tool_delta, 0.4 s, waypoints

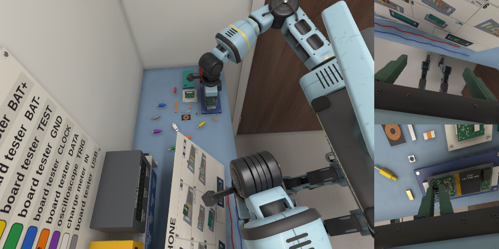R 40 747 612, 0 100 0, -1 0 100, 11. L 87 579 132, 0 100 0, -5 0 100, 110. Base. Camera 796, -7 83 55, 100 9 0

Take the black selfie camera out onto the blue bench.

R500500508500500500500 L500500500 B500500500
